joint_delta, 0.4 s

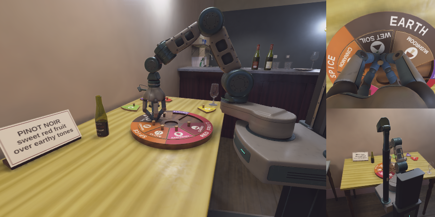R joints 51 -48 21 110 2 48 157, 531 -157 47, 0 -2 -100, -95 -32 1, 7, tips 0 -13 157, 12 0 157, 0 13 157, -15 0 157. Torso joints 578. Base. Camera 374 599 342, 14 -94 -31, -99 -15 0

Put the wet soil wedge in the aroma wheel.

R498502485496501520499512t500491500i510500500m500510500r490500500 B500500500
